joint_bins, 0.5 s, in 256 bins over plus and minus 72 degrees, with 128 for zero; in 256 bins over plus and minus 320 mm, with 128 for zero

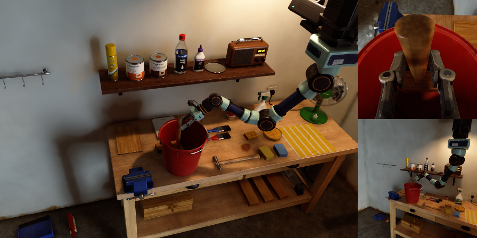R joints -65 24 88 29 -64 147, 173 619 331, -10 81 -57, 99 13 1, 32. Torso joints 534. Base. Camera -1025 970 1420, 74 -21 -64, -22 -97 5

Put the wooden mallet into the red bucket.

127 124 111 134 149 117 1 128 128 128 128
